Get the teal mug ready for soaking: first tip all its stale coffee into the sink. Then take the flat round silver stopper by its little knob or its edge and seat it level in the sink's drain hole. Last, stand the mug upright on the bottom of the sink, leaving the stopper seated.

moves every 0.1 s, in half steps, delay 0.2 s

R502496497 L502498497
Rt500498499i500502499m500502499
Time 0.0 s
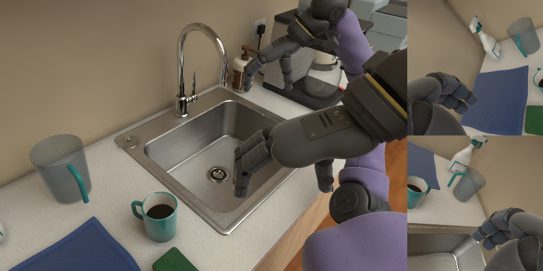C539 R538584401501600500400501500083t517489604i526592607m507592607e611593413 L522565306501600500600499500083t517511604i526408607m507408607e559568248

Rt500492497i500508496m500508496
Rt499486492i500515491m500514492 L504498498
R503498499t500483488i500518488m500516489
Rt499487489i500514489m500512491
Rm500508493
Rt500497496m500504496
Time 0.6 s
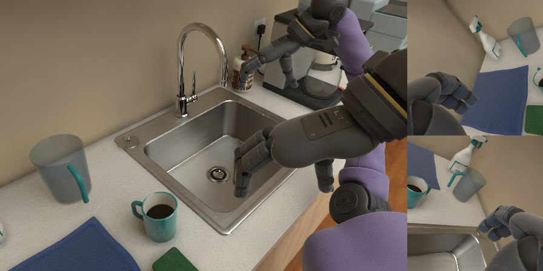C539 R538584401501600500400501501083t516474596i526607597m507607597e611593413 L522565306501600500600499500083t517511604i526408607m507408607e559568248

Rt501498498
Rt501499500i500499501m500499501
R490504486500494500500t501506506i500488509m500488509
R468516472497486498500t500509509i500494505m500495505
R448528459494480498500t500508506i500495502m500498501
R435534450492476497500t500500499i500495503m500495503
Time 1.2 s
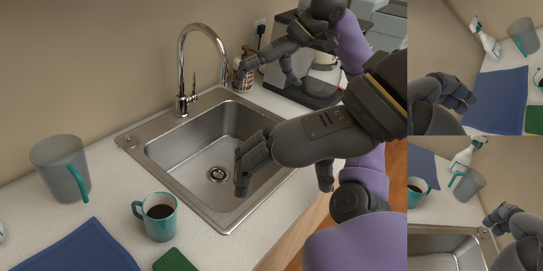C539 R537585400501600500400501499083t517470592i526610595m507610595e610593413 L523565306501600500600499500083t517511604i526408607m507408607e559568248

R431536445492472497500t500504502
R431536445492472497500t500500499i500496503m500496503
R431536445492472497500t500501501i500498502m500498502
R431536445492472497500t500501501
R431538445491472499500
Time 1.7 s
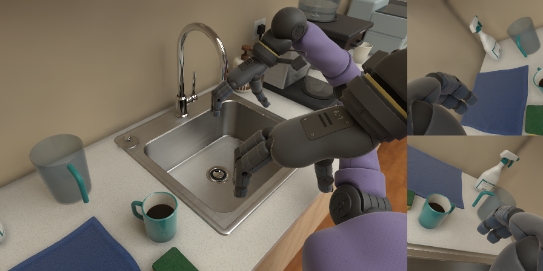C539 R520594387505600494403503476083t517478598i526601601m507601601e598591414 L522565306501600500600499500083t517511604i526408607m507408607e559568248

R431538445489472498500t500504502i500497501m500498501
R431536445491474496500t500514505i500488503m500494502
R429536444492474497500t500501501i500501500m500501500
R429536444491472499500t500498499i500503499m500503499
R431538445491472499500i500505498m500505498e406514476
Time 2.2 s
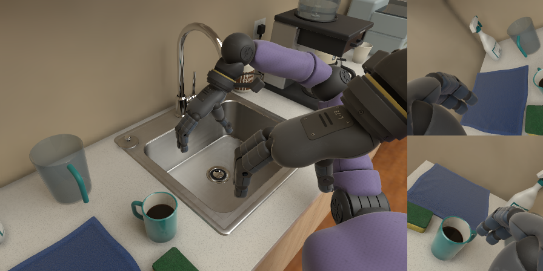C539 R500605372511599488413504451083t517482600i526598602m507598602e580587411 L522565306501600500600499500083t517511604i526408607m507408607e559568248

R433538446492472497500e398530476
R433538446492474497500e396540472
R441532452492478497500e409542471
R455524463494482498500e428536472
R475514476497488501500e456524480
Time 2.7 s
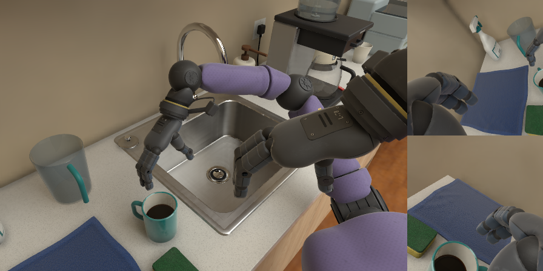C539 R480616358517597484429501430083t517480599i526601601m507601601e555592404 L522565306501600500600499500083t517511604i526408607m507408607e559568248

hold
R502498497500500500500
hold
hold
hold
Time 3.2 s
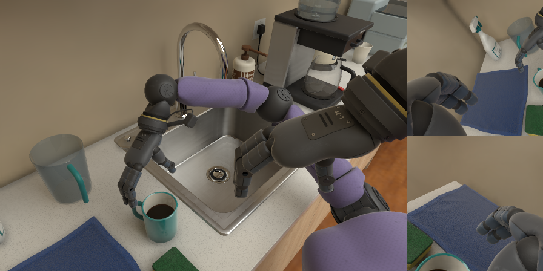C539 R474620353519597483436500423083t517480599i526601601m507601601e546597400 L523565306501600500600499500083t517511604i526408607m507408607e559568248

hold
R506494499
R506492499
R504494498
hold
hold
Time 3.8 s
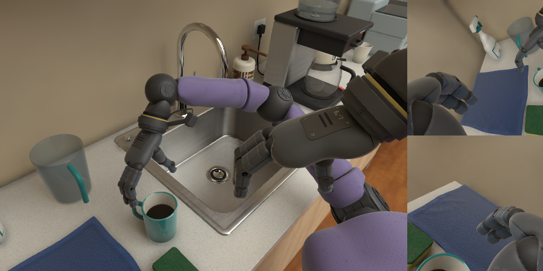C539 R474619353520597484436500423083t517480599i526601601m507601601e546596400 L522565306501600500600499500083t517511604i526408607m507408607e559568248

R503526495e490522508
R505554492e491536518
R509568489
R513564487t500504503i500495503m500495503
R513556487t500505503
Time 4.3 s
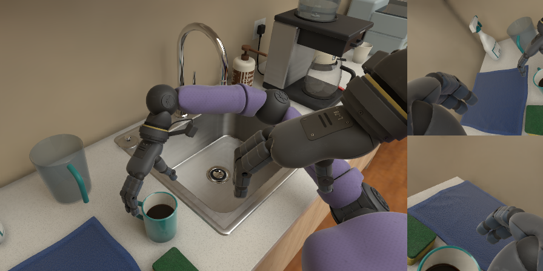C539 R474627352520597484436500423083t517480599i526601601m507601601e546600403 L522565306501600500600499500083t517511604i526408607m507408607e559568248

R512546489
R509526494t500505502i500500501m500501500
Rt500510504i500497501m500499500
R502500497
Rt500509503i500496501m500498500
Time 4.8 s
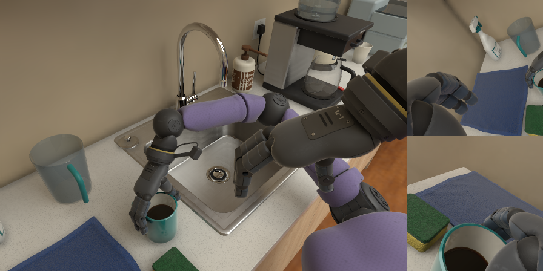C539 R477640350519597483436500423083t517485602i526597604m507597604e547605407 L523565307501600500600499500083t517511604i526408607m507408607e559568248

hold
Rt500497498i500499501m500499501
Rt500503501i500497501
Rt500517503i500488502m500495501
Rt501533503i500478502m500489502
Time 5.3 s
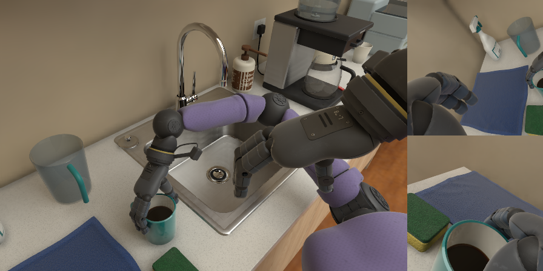C539 R477640350519597483436500423083t517491604i526594605m507594605e547605407 L522565306501600500600499500083t517511604i526408607m507408607e559568248

Rt501538501i500473501m500488502
R502494497t502535499i500469500m500484502
R502478497t503535496i500464499m500479502
R502460497i500467500m500478502
R502450497500500500500m500479502
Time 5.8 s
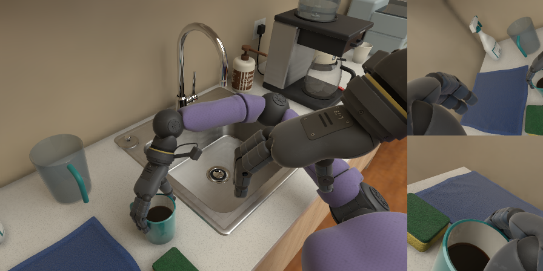C539 R477640350520597484436500423073t515503607i526592605m507592605e547605407 L522565306501600500600499500083t517511604i526408607m507408607e559568248

R502454497
R501470498t505537496m500483501
hold
hold
R509494511499490502500
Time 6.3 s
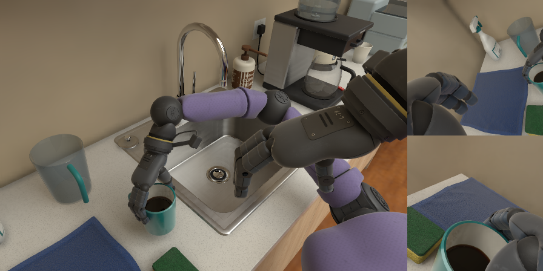C539 R476631350520597484436500423072t515501606i526588606m507588606e547602405 L522565306501600500600499500083t517511604i526408607m507408607e559568248

R517494525501478503500
R521496538501470503500
R523498541501466503500
R524498540501464503500
R524498540499464504500
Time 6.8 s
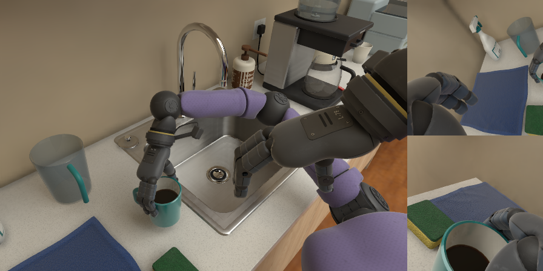C539 R480631356521597487450499413072t516501606i526588606m507588606e547604406 L522565306501600500600499500083t517511604i526408607m507408607e559568248

R526498541499464504500
R525498543502464504500
R524496540502464504500
R524498540501464503500t506537497
R526498541501464503500
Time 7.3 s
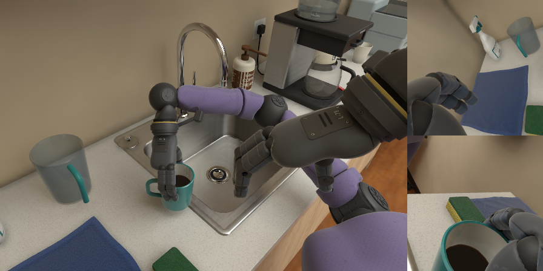C539 R486632368521598495482499402072t516501606i526588606m507588606e547607407 L522565306501600500600499500083t517511604i526408607m507408607e559568248

R525498543501464503500
R526498541501464503500
R524498540502464504500
R522498539502466504500
R523498534502468501500e497486491
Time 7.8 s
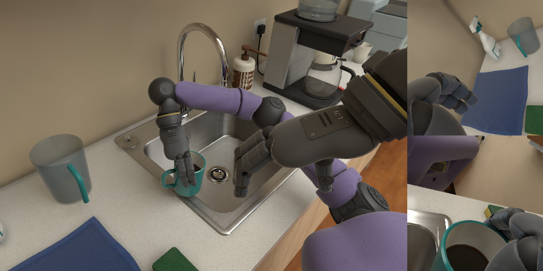C539 R492633380519598502517498401072t517501606i526588606m507588606e546609408 L522565306501600500600499500083t517511604i526408607m507408607e559568248

R521498530502470501500e505458482
R519496529502472504500e507444476
R520496532503474507500e508448477
R520502535502474511500e514472493
R521508538502476518500e526494515
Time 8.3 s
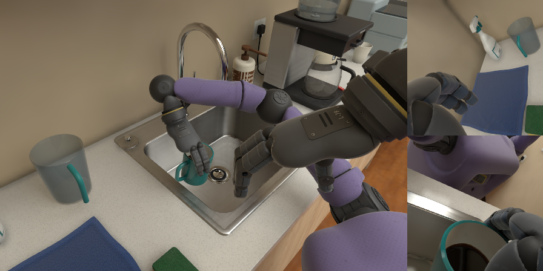C539 R497634391515599508545500411072t517501606i526588606m507588606e548602405 L522565306501600500600499500083t517511604i526408607m507408607e559568248

R517516533504484527500
R512518525505494532500
R510520518504498534500
R509520515502500533500
R509520515502502533500
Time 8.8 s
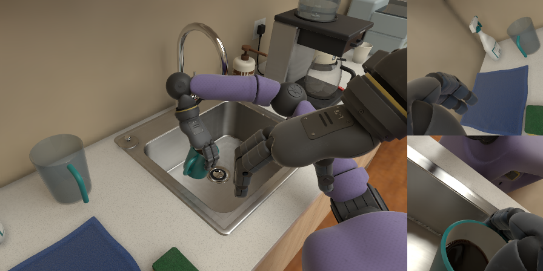C539 R500640400492599512556515418072t517501606i526588606m507588606e558599411 L522565307501600500600499500083t517511604i526408607m507408607e559568248

R507520514502502533500
R507520514504500534500
R509518511504500534500
R510516507502500533500
R509516504502500533500
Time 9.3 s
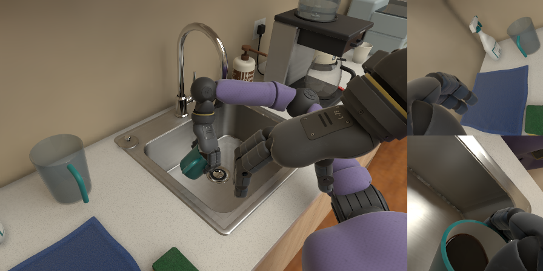C539 R500647404461591515548534419072t518501606i526588606m507588606e573609421 L522565306501600500600499500083t517511604i526408607m507408607e559568248

R509516501502500533500t502537496
R508516498502500533500
R508516498502500533500
R509516497504500534500
R511514498504500534500
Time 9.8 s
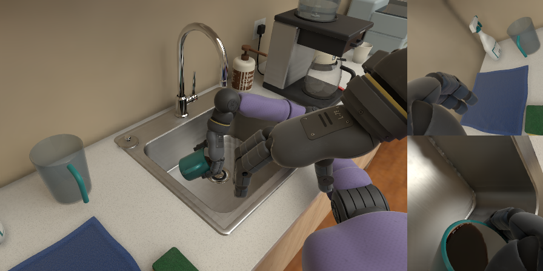C539 R501653405435574517535549420072t518501606i526588606m507588606e584629427 L522565306501600500600499500083t517511604i526408607m507408607e559568248

R511510498502500533500
R503500499500500500500
R503496499
hold
hold
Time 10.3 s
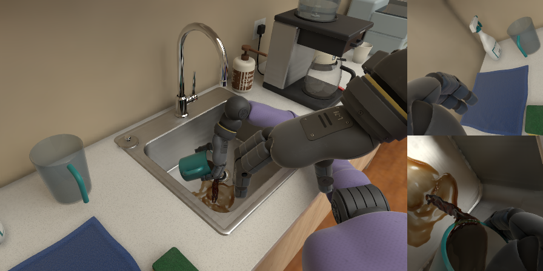C539 R501654405427566519529555422072t517501606i526588606m507588606e588640428 L522565306501600500600499500083t517511604i526408607m507408607e559568248

hold
R503490499500500500500
R503484499
R501476498
R502476497
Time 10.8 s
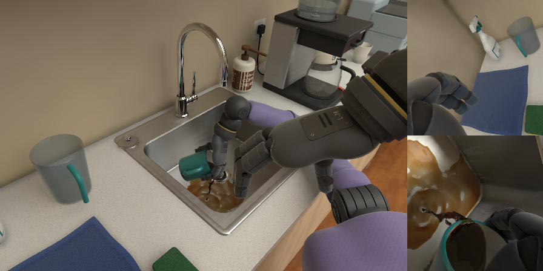C539 R502654405428566519530555422072t517501606i526588606m507588606e588640428 L522565307501600500600499500083t517511604i526408607m507408607e559568248

hold
hold
hold
hold
R504494498
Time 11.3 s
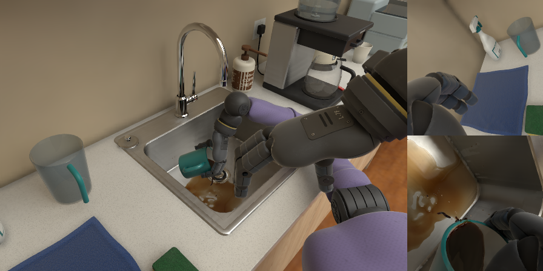C539 R501652405427566519529555422072t517501606i526588606m507588606e588638428 L522565306501600500600499500083t517511604i526408607m507408607e559568248

hold
hold
hold
hold
hold
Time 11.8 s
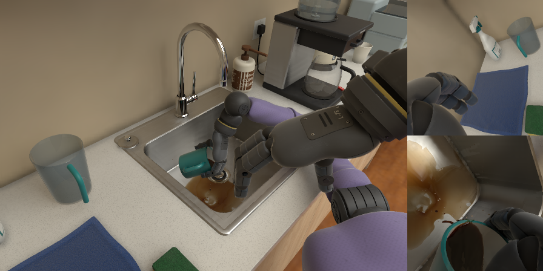C539 R501651405427566519529555422072t517501606i526588606m507588606e588638428 L522565306501600500600499500083t517511604i526408607m507408607e559568248

hold
hold
hold
Rt502540494i500468497m500481500
hold
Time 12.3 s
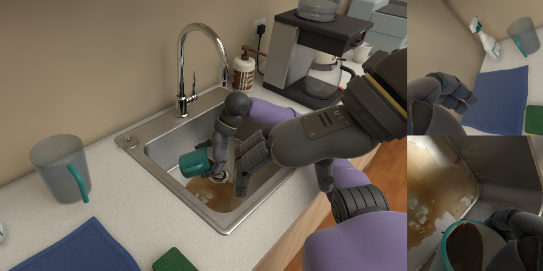C539 R501651405427566519529555422072t517501606i526588606m507588606e588638428 L522565306501600500600499500083t517511604i526408607m507408607e559568248

hold
hold
hold
hold
hold
